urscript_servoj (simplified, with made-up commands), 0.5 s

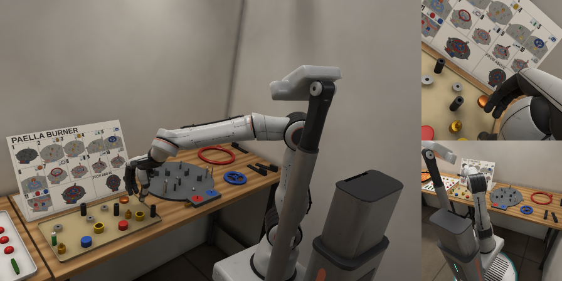R joints -49 -3 112 -48 54 46, 467 357 83, 0 0 -100, 99 12 0, 37, tips 21 38 176, 33 96 178, 9 96 177, -14 57 94, -30 56 84. Torso joints 301. Base. Camera -480 796 760, 72 -57 -39, -58 -81 12
servoj([-0.8552, -0.0446, 1.9611, -0.8409, 0.9443, 0.8101])
rq_move(186)
set_thumb([0.021, 0.038, 0.176])
set_index([0.033, 0.096, 0.178])
set_middle([0.009, 0.096, 0.177])
set_ring([-0.014, 0.057, 0.094])
set_little([-0.030, 0.056, 0.084])
set_torso([0.301])
set_base([0.000, 0.000, 0.0000])

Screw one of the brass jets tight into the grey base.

servoj([-1.0118, 0.0902, 1.8166, -1.0532, 1.2736, 1.1336])
set_ring([-0.014, 0.058, 0.094])
set_base([0.000, 0.000, 0.0001])
